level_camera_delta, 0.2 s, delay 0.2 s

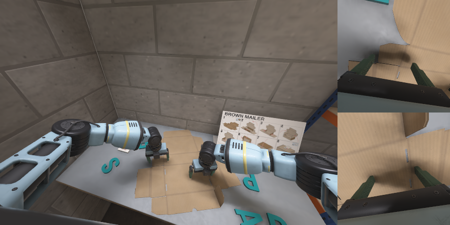R 180 645 312, 0 100 0, 99 0 11, 109. L -60 626 389, 8 100 1, 99 -8 10, 100. Base. Camera 660, 0 58 81, 100 0 0

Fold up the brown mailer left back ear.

R500513499500500500499 L500500504
